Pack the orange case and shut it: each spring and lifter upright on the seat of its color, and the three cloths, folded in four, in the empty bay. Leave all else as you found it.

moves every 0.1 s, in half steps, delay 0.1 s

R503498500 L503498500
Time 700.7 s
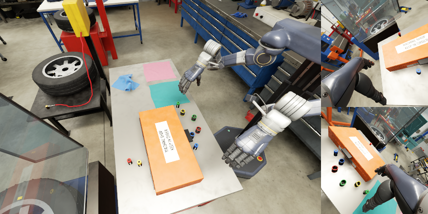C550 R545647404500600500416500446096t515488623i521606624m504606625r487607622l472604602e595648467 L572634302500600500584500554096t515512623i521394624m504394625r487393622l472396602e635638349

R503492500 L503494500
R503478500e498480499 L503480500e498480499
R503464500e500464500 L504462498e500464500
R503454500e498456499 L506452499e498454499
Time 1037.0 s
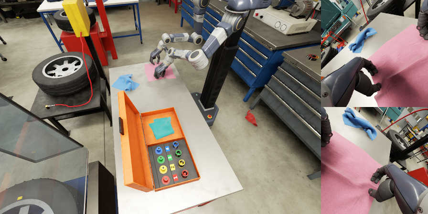C550 R489698546506600500402506480024t515528624i524566625m506567625r490541563l479539559e583657578 L499698495507600502598493520032t515477624i524430625m506430625r490460566l479461560e555619433

R496502499t500494500i500511501m499510501r500500502 L496502499t500501500i500490500m500492500
R496502499t500496500m499508501r500499501 L496502499t500502500i500491500m500492500
R496504499t500494500i500510500m500509500r500499501 L496502499m500495501
R497504500m500507500r500499501 L496502499t500504500i500494501m500495501
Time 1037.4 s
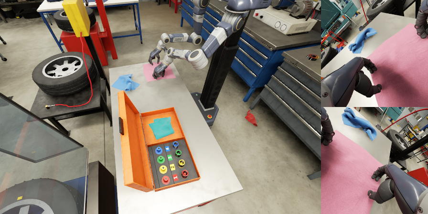C550 R488698545506600501402506480039t515522624i524576626m506576625r490541565l478539559e582657578 L498698495507600502598493520044t515480624i524420625m506421624r490460566l479461560e555618433

R497504500t500495500i500508499m500507500 L496502499i500496501
R496504499t500494500i500507499m500507500 L496502499t500505500i500496501m500495501
R496504499 L496504499
R496502499t500494500i500506500m501507501 L496504499t500505500i500496500m500495501
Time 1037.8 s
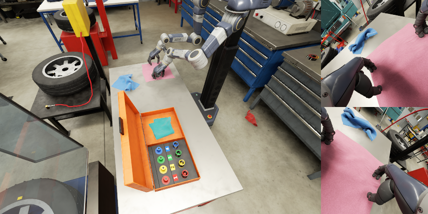C550 R487698545506600501402506480051t515517624i523584625m506582624r490540566l478539559e581657577 L497698495507600502598493520052t515484624i524416625m506417625r490460566l479461560e555618433

R496502499i500503500m501505501 L497502498
R496502499t500495500i500500501m501506501 L497502498t500505500i500495499m500494500
R496504499i500497501 L494502498
Rt500495500i500499501m500507501 L496502499t500505500i500496499m500493500
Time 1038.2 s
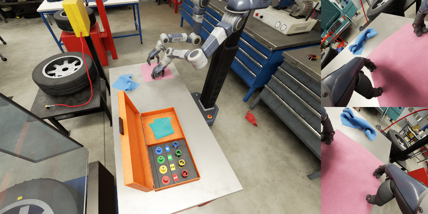C550 R485698545506600501402506480062t515511624i523588625m507587625r490540566l478539559e580657577 L496698495507600502598493519060t515488624i524412625m506415625r490460566l479461560e555618434

R497504500 L496502499i500500501
R497504500 L496502499i500502501m500495501
R498504499m500503501
Rm500501501 Li500503500m500498501
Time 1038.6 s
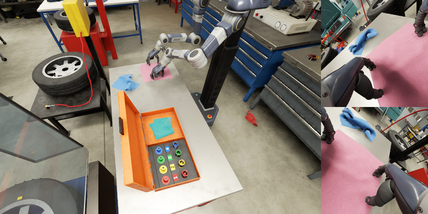C550 R484698545506600501402506480067t515506624i523587626m507591625r490540566l478539559e579657576 L495698494507600501598493520068t515493624i524410625m506410625r490460566l479461560e554618434

hold
Rm500500501 Lm500499501
Rt500498500i500502500m500502501 Lt500502500i500499500m500498501
R500502500498500506500 L500502500499500507500i500498500
R498500499497500513500m500502501 L500500500496500515500t500502500
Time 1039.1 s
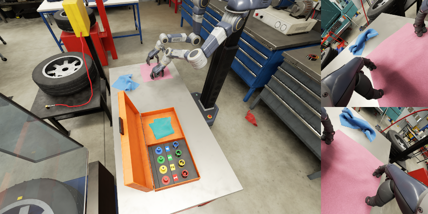C550 R484698545505600501402505481069t515505624i524588626m506590625r490540566l478539559e579657576 L494698494506600501598494520068t515494624i524413625m506410625r490460566l479461560e554618434

R498500499499500512500 L502498501497500513500
R501498498m499500500 Lm499500500
Rm500498499 L503498500m500502499
hold
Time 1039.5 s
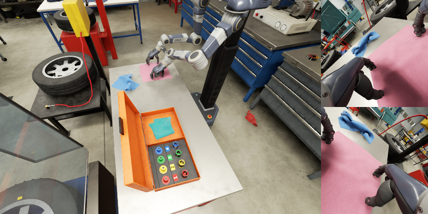C550 R483698544499600500402499481071t515504624i524589626m506592626r490540566l478539559e582657578 L494698494498600500598502520070t515495624i524411625m506408626r490460566l479461560e556620434

hold
R502504501m500499500 L502502501m500501500
R502508501 L502504501
R502508501 L502504501
R502510501 L503506500
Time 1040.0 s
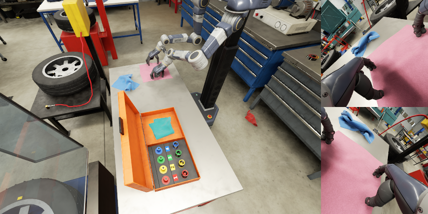C550 R483698544499600499402499481070t515504624i524589626m506589625r490540566l478539559e582657578 L494698494498600500598502520069t515495624i524411625m506411625r490460566l479461560e556620434

hold
Rt501501500
R504508501t501502500 L500506500t500501500
Rt501504500i500498499m500499500 Lt500499500i500501500m500502500
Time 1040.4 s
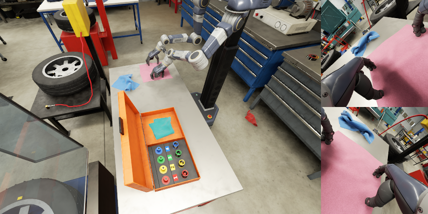C550 R483698544499600499402499481071t514503624i524589626m506589625r490540566l478539559e582657578 L494698494498600500598501520069t515495624i524411625m506411625r490460566l479461560e556620434

Rt501510501i500497500m500496500r500500499 Lt500493500i500502500m500502500l500500499
Rt501520500i500493500m500490499r500500497l501501498 L503506500t501486500i500506500m500505500r500499498l501500497
Rt502530497i499488500m500485498 Lt501477499i499510500m500510499r500500497
Rt502528496i499488499m500487498r500500497l501501497 Lt502472496i499513499m500514498
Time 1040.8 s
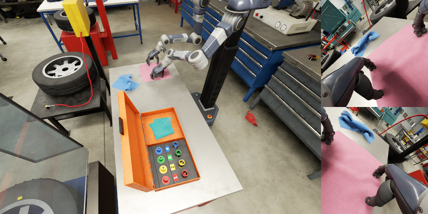C550 R483698544499600500402499481063t514508625i523586626m506585625r490540565l479539559e582657578 L494698494499600500598501520064t515493624i524413625m506413625r490460565l478461559e556620434

R500510503500500503500t502519496i499488499m500489499r500500497 L500508500499500502500t502478497i499512499m500512498r500500497l501500497
R502508501t500506499i500491499m500492500l500500498 L500506500t501489498i500508499m500508499l500500498
Rt500497501i500496500m500498501r500500499l500500499 Lt500502501i500503500m500502501r500500499l500500499
R506506502t499489503i501501501m500503502r500500502l500500502 Lt499511503i501499501m500498502r500500502l500500502
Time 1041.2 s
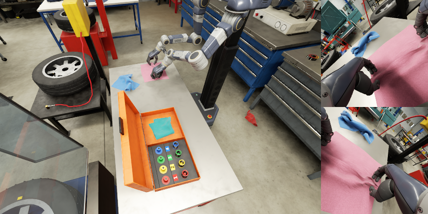C550 R483699544497600499402497481021t516535621i523572625m506570623r490540561l479540556e582657578 L494699494498600500598502520024t516466621i523426624m506427623r490460562l479461555e556621434

Rt499481503i501508501m500510502r500501504l500499504 L504504501500500500500t499518503i501494501m500493502r500501503
Rt499486503i501504501m500505502r500500504 Lt499514502i501497501m500497501r500500502
Rt499484502i501505500m500506501l500500502 L504506501t499515501i500497500m500496500r500500502l500500502
R503508502500500500500i500499500m500502500r500500502l500500501 Lt499511501i500501500m500501500
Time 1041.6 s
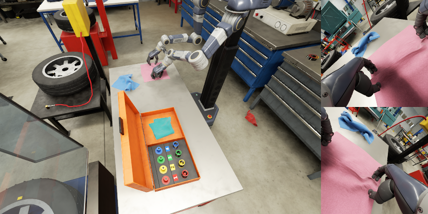C550 R483698544497600499402497481037t515524623i524577625m506576625r490541564l479539559e582657578 L494698494497600500598503520038t515476623i524423625m506423625r490460564l479461557e556621434

R506510502t499489501 Lt500510501r500500502l500500502
Rt500497501i500497500m500497500 L504508501499500502500t500503501i500503500m500503500
Rt501507499m500496499r500500499 Lt501493500i500504500r500499500
Rt502518497i499494499m500492498r500500497l500500498 L504508501t502481497i499508499m500507498r500500497l501499498
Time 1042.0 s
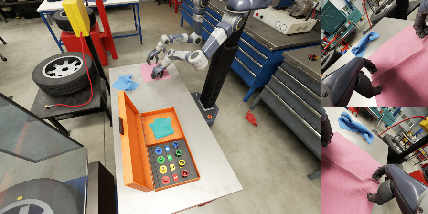C550 R483698544497600499402497481044t514517624i524576625m506577625r490541566l479539560e582657578 L494698494497600500598503520044t515483624i524424625m506424625r490460566l478461559e556621434

Rt502527494i499489498m500489497l501500497 L503508500499500502500t503472494i499512498m500511497
Rt502525494i499489498m500489497r500500497 Lt502478495r500500497l501499497
R502506501500500503500t501517495i499490498m500491498r499500497l501501497 Lt499508503i501498501m500497502r500500502l500501502
R503506502t501508498i500493499m500494499 L504504501499500502500t499506503i500500501m500500502r500500502l500501501
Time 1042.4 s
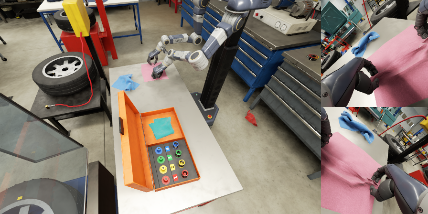C550 R483699544497600499402497481011t516540620i523566624m506566623r491540563l479539557e583657578 L494699494497600499598503520009t517459620i523435624m506434622r490460563l479460557e556621434

Rt500501501i500496500m500496500r500500497l500500498 L506504499t500498500i500504500m500504500r500499499l500500499
R503508502500500500500t499499501r500501497l500500498 L506508499499500502500t501491497i499507498m500508498r500500497
R503510502t499498501m500497500l500500498 L503508500t500491497i499507498m500507498r500500497
R503512502500500500500t499498501i500498500r500501497l500501498 Lr500500497l501499498
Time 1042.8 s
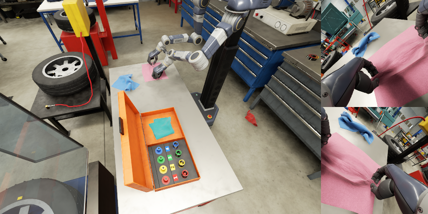C550 R483699544496600499402495481004t517544620i523563624m506563623r490541560l479540554e583657578 L494699494495600499598505519008t517460621i523438624m506437623r490460563l479460557e557621434

Rl500501498 L503506500499500502500t500494498i500504499l501499498
R506512502500500500500t499501501i500497500m500497500r500501498 L503508500t500492497i500505499m499505498r500500497l500499498
Rt500509497i499493498m499494498l500501499 L503508500499500502500t501487495i499508498m499507497r500499497l500500498
R506510502502500501500t501512495i499491497m499492497r499501499 Lt501487495i499508498m499508497l500500498
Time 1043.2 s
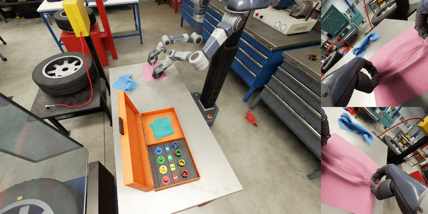C550 R483699544494600498402494481005t517543620i523562624m506562624r490542557l478541552e584657578 L494699494494600499598507519006t516459621i523439623m506438623r490460560l479459554e557622434

Rt501513495m499491497 L503508500499500502500t501487495i499508498r500499498l500499498
R503510502500500500500 L503506500500500503500i499508498m500506498l500499498
R503512502500500500500i499490497r500501499 Lt501488495m500506498r499499498
R505512504500500500500t501513495m500491496 L503508500499500502500i499508498m500506498
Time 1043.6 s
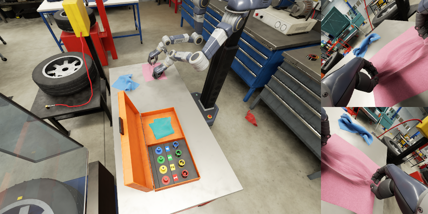C550 R483699544492600498402492481003t517544620i523562624m506561624r490542556l478541551e585657579 L494699494491600499598509519000t517456620i523441623m505441622r490459557l478458552e558623434

Lt501487495i499509498m500507498r500499499
R503510502500500500500i499489497m500490496 Lr500499499
Lt501486494
R503512502 Lt501485494i499510497m500508497
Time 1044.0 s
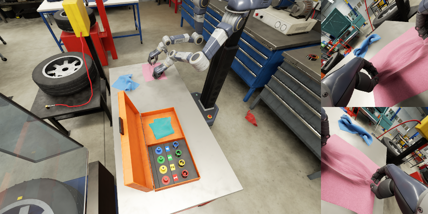C550 R483699544491600497402491480003t517544621i523562625m506561624r490543556l478541551e585657579 L494699494490599498598510519000t517457621i523442624m506442623r490458556l478458551e558623434

Rt500514494
L503508500
R504510501i498489496 Lt500484493i499511496m500508496
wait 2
R503502502502500497500 L504500501
R503492502 L504490501500500497500m499509496
R502478501502500494500m500490496 L500476500499500494500
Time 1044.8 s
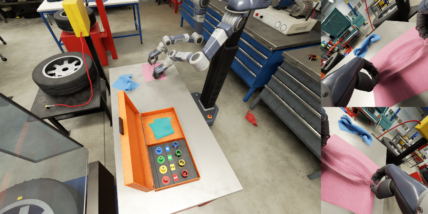C550 R483699544491600498402491480003t518544621i523562625m506561624r490543556l478541551e585657579 L494699494490600498598510519000t518457621i524442624m507442624r490457556l478458551e558623434

R500464500502500494500 L500464500501500493500t500484493
R500460500501500496500i499489496 L500460500502500494500
R502462501501500496500m499492496 L502460501502500494500t500483493e488476493
R500466500502500494500 L500464500e487474495
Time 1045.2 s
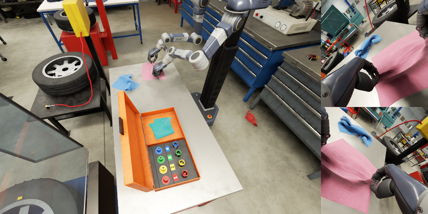C550 R483693544495600499402495480000t518545621i523561625m507559624r490543556l478541551e583657578 L494692494495600499598505519000t518457621i524442625m506443624r490457556l478458551e557620432

R500472500t499514494 L499472502501500496500e491482498
R500478500 L502480501501500496500i497512496
R502484501501500498500 L502484501500500497500m499509496
hold
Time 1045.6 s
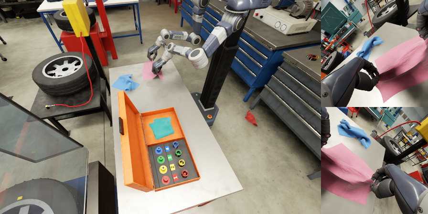C550 R483686544498600500402498480000t518545621i524561625m506558624r490543556l478541551e580657577 L494686495498600500598502519000t518456622i524442625m506443624r490457556l478458551e555615431

Ri498488497 Lt501483492
Lt501482492i498513495
Ri498488496m500491496
Rt500515493i498488495 Lm500509495
hold
R498500499 L498502499
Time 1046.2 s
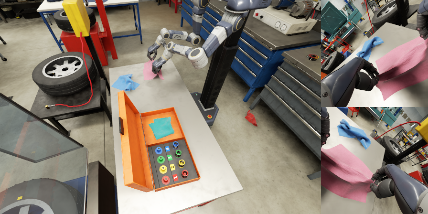C550 R483686544499600501402499480000t518544621i523561625m506558624r490543556l478541551e579657577 L494685494499600499598501519000t517456622i523442625m505443624r490457556l478458551e555615431

R494504498 L494506498
R490510497 L490510497
R487516495497500500500 L484514495
R488520496 L484520495
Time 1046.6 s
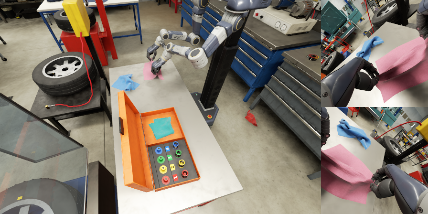C550 R481687544499600500402499480000t518545621i523561625m506558624r490543556l478541551e578657576 L492687494499600499598501520000t517456622i523442625m506443624r490457556l478458551e555615431

R491522498 L488524496
R494524498 L492524497
R496526499 L496526499502498501500e498508509
R498524499 L496526499
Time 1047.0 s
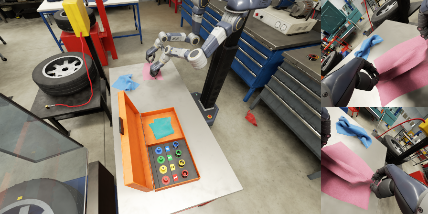C550 R479692543499600499402499480000t518545621i523561625m506558624r490543556l478541551e577657576 L489692493499600500598501520000t517456622i523442625m506443624r490457556l478458551e555617433

R500522500 L498522499499500502500
R500516500 L498516499
R500512500 L500512500m500509496
R500508500 L500508500
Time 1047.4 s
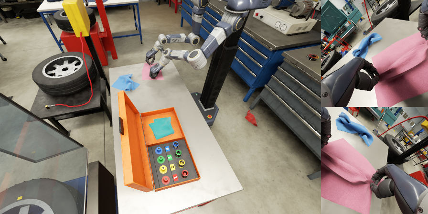C550 R478697543499600499402499480000t518545621i523561625m506558624r490543556l478541551e577657576 L488697493498600499598502520000t518456622i523442625m505444623r490457556l478458551e554619435

hold
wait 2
Ri499488496 Lr500499500
R502502501t499508497i499491497m499494498r500499502l500500501 L503500500499500504500t499489495i499509497m500505498r500501502l500500501
Rt497496501i500496499m500499500r500498507l500499503 L504502501499500512500t498500500i500503499m500500501r500502506l501501503
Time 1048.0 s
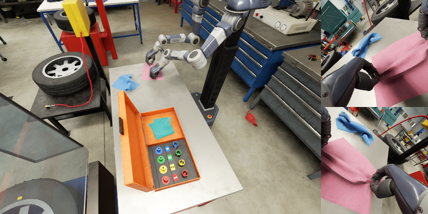C550 R478698543499600499402499480000t518545621i523561625m506558624r490543556l478541551e577657576 L488698493498600500598502520000t518456622i523442625m506445623r490457556l478458551e555620435

R504504501t497489503i500499500m500503501r500499506l501498505 L504502501497500513500t497508502i501500500m500497502r500504507l501502507
Rt496488503m500503501r500499504l501499504 L504502501497500513500t497509502i500499500m500497501r500501508l500502504
Rt497489503i500501501m500503501r500500502 L504502501497500513500t497509502m501497501r500500505
R502502501t498492502m500502501r500500502l500500502 L504502501497500513500t499504501r500499503l500500502
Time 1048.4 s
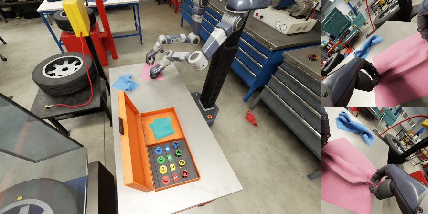C550 R478698543499600499402499480008t516536623i524560625m506559624r490541562l478540556e577657576 L488698493489599498597511520004t516462624i524443625m506443625r490461563l479460557e557622435

R500504500m500502501r500500502 Lm500499500
Rt499494500i500504500m500505501r500500502l500500502 Lt499506501i500497500m500497500
R504504501i500505500m500505501 Ll500500501
Rt500493500i500507500m500507501r500499501 Lt499510501i500495500m500495500
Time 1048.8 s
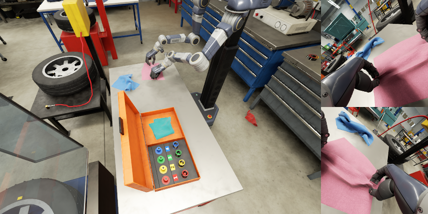C550 R478698543498600499402498480016t514530625i523560625m506561625r490541564l478540558e577657576 L488698493483599497597517520007t515463624i523441625m506441625r490460566l478460558e558624435

R504504501t500494500i500507500m500507501r500499501l501500501 L504504501t499510501m500497500
R504504501t501493500i500508500m500509501 L506504502t499513501i500496500m500496500l501501501
R507504501i500507500m500508501 L508504503t500513501i500497500m500497500
Rt501493500i500507500m500509501l500499501 Lt500515501i500495500m500495500
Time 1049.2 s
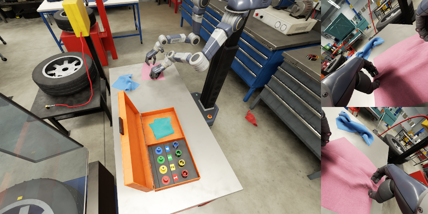C550 R478698543498600499402498480029t514524625i523568625m506567625r490540566l479540559e577657576 L488698493483599497597517520017t515468624i523436625m506436625r490460566l478461559e558624435

R504504501500500500500m501508501 L506504502t500514500
R504504501t501494499i500505500m501509500 L506504502t501515500i500495500m500495500
R507504501i500501500 L506504502
Rt501495499i500501500m500508500 L506504502t501512500i500495500m500495500
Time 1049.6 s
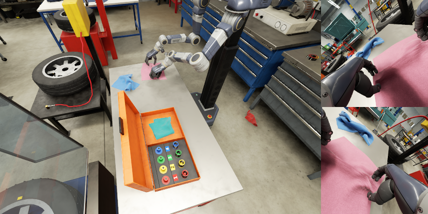C550 R479698543498600499402498480042t515518624i523575625m507575625r490540566l479539560e578657576 L489697493483599497597517520032t514479623i523431625m507431625r490460566l479461560e558624435

R504504501 L506506502t501510501
R504504501t500498500 L506506502t501511501i500495500m500495500
R506504499t500501501m500501500 L506506502
R506504499t500500501i500503500 L506506502t502511501i500495500m500495500
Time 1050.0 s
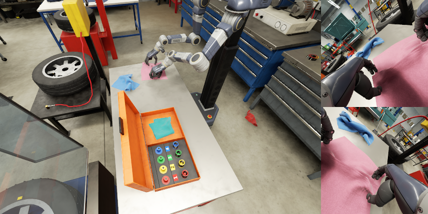C550 R480698543498600499402498480050t515513623i524577625m507581625r490540566l479539560e579657576 L489697493483599497597517520044t514485623i523426625m507426625r490460566l479461560e559624435

R506506502t500499501i500504500m500500501 L506506502
R506506502t500496500i500507500m500503500 L506506502t502510500i500495500m500495500
Rt500494500i500506500m500503500 L508506503500500497500
R507506501t500492500i500505500m500504500 L508506503501500496500t501509499i500495500m500495500
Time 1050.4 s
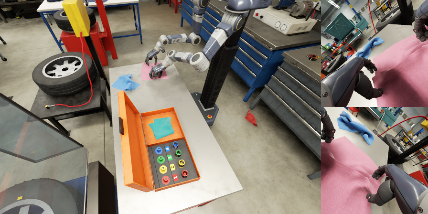C550 R480698543498600499402498480052t515514624i524581625m507582625r490540566l479539560e579657577 L490697493484599497597517520055t515491624i523421625m507421625r490460566l479461560e559624434

Rt500492500i500505500m500505501 L506506502501500496500
R507504501t500492500i500505500m500506501 L506506502501502496500t501508500i500495500m500495500
Rt500492500i500506500m500507501 L505504504501502496500t500506500i500496500
R506504502t501492500m499508501 L504504501501500496500t500507500i500495500m500495500
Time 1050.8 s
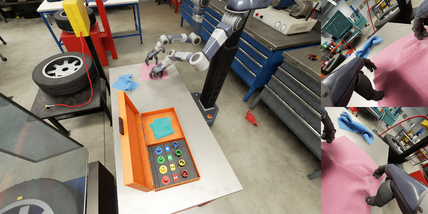C550 R481698543498600499402498480065t515506624i524587625m506586625r490540566l479539560e580657577 L491697494488599498597513520067t516498624i523416625m507416625r490460566l479461560e558624434

R506506502t501493500m499508500 L504504501501500496500t500504500i500496500
R506506502t501492500i500503500m499510500 L503504502501500496500t500504500i500495500m500494500
R506504502 L503502502501500496500
Rt500493499i500505500m500510500 L503502502501500496500t500503500i500495500m500495500
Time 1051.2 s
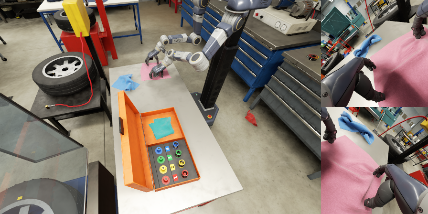C550 R482698543498600499402498480079t515499624i524592625m506593625r490540566l479539560e581657577 L491698494492600499598509520078t515503624i523410625m507410625r490460566l479461560e558623434

R504504501 L503504502501500496500
R506504499t500494499i500505500m501509500 L504502501501500496500t500503500i500495500m500495500
R506504499m501507500 L506502502501500496500
R504504501t500495499i500504500m501507500 L506504502501500496500t500504500i500495500m500495500
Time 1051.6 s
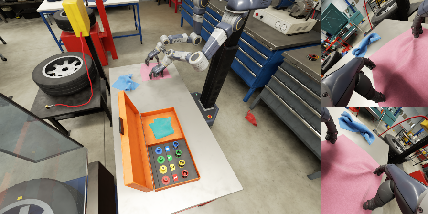C550 R482698543498600499402498480092t515492623i524597625m506601625r490540566l479539560e581657577 L492698494495600499598505520086t515506624i524405625m507405625r490460566l479461560e557623435

R506504502 L506502502501500496500
Rt500496499i500504500m500506500 L507502501t500504499i500495500m500495500
R504504501t500497499 L507502501m499495500
R504504501t500497499i500504499m500505500 L508502503t500505498i500496499m499493500
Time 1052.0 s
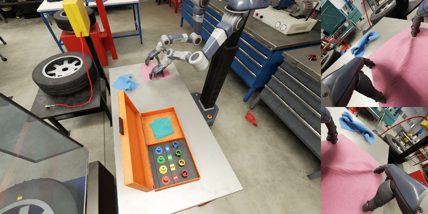C550 R483699543498600499402498480096t515488623i524602625m507608625r490540566l479539560e582657578 L493698495498600500598502520095t515510624i524399625m507400625r490460566l479461560e557623435

R506504502t500501500i500503499m500502500 L508502503m499493499
Rt500502501 L506502502m500494500
R504504501m500498500 L504502501t500499501m500497500
Rm500497501
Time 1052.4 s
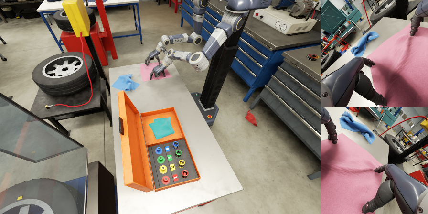C550 R484699543498600499402498480096t515486622i524606624m507612624r490540566l479539560e582657578 L494699495498600500598502520096t515514622i524396624m506393625r490460566l479461560e558623435

Rt500502501m499496501 Lt500497501
Ri500499500m499495501 Lt500497501m500501500
Rm499494501 Lm500502500
Rm500493501 Lt500497501
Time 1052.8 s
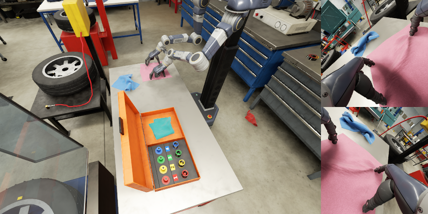C550 R484699543498600499402498480096t515487623i524606624m506611624r490540566l479539560e582657578 L494699495498600500598502520096t515513623i524395624m506391625r490460566l479461560e558623434

Lm500503500
Ri500501500m500494501
Lm500503500
Rm500495501 Lm500503501
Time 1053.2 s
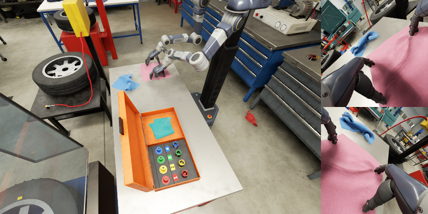C550 R484699543498600499402497480096t515487623i524606624m506608625r490540566l479539560e582657578 L494699495498600500598502520096t515512623i524395624m506393625r490460566l479461560e558623434

hold
Lt500498500
Rt500502500m500496501
Rm500496502
hold
